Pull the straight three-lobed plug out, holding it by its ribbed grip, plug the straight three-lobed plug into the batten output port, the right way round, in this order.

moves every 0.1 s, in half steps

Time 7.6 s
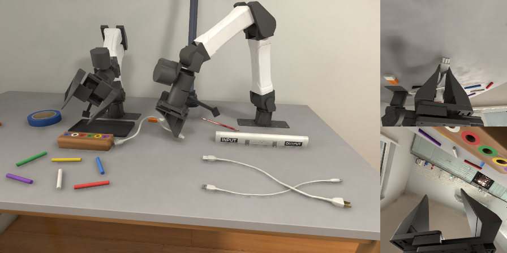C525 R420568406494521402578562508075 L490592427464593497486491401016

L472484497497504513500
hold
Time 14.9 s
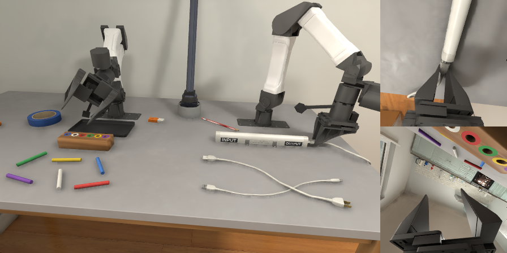C525 R420568406494521402578562508075 L604595423492600504507496600016

L482498503503502510500
L481498507
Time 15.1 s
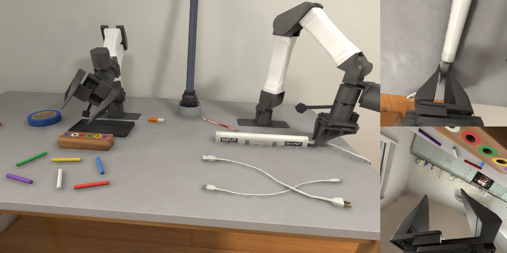C525 R420568406494521402578562508075 L604595423491600504507496600016

L482498511500502508500
L481498507
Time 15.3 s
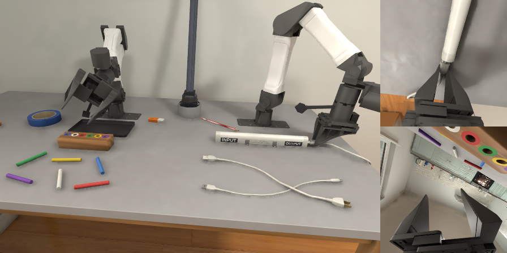C525 R420568406494521402578562508075 L604595423491600504508497600016

L481500505502500508500
L482500509
L480500511
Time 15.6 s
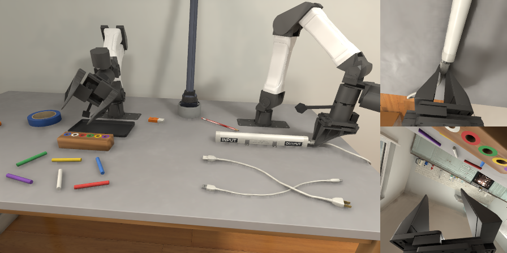C525 R420568406494521402578562508075 L604595423491600504507497600016

L482500509
L481500505
L481500507
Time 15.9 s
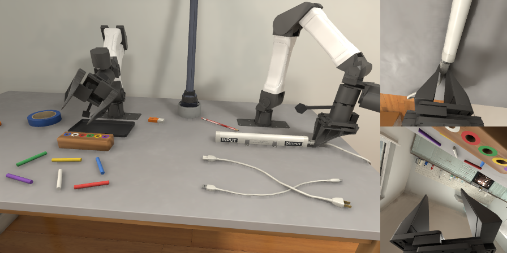C525 R420568406494521402578562508075 L604596423492600504507497600016

L480500511
L482502509
L483502505
L481502507
L478500512503502510500
L467494515504502515500
L455488516505500519500
L453488516507500521500
L453488516
